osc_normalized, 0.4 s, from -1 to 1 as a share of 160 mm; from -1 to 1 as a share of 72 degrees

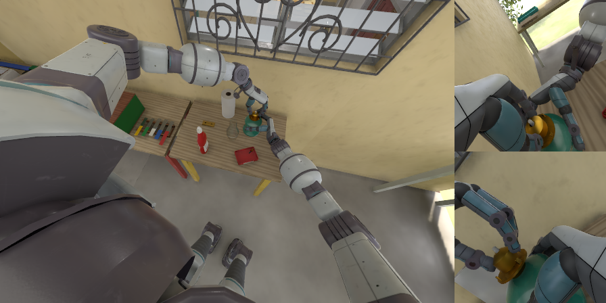R 722 207 83, 2 96 -26, 100 -2 -1, 99, tips 20 -10 153, 30 110 155, 6 108 154. L 723 209 166, 1 1 -100, -47 88 0, 27, tips 25 -34 153, 33 -86 156, 9 -77 152. Base. Camera 131 33 835, 39 24 -89, 52 -85 0

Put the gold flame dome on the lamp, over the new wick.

[0.000, 0.000, 0.000, 0.000, 0.000, 0.000, -0.40, 0.000, 0.000, 0.000, 0.000, 0.000, 0.000, 0.000, 0.000, 0.000, -0.003, -0.007, 0.005, -0.001, 0.002, -0.404, 0.80, 0.000, 0.000, 0.000, 0.000, 0.000, 0.000, 0.000, 0.000, 0.000, 0.000, 0.000, 0.000]
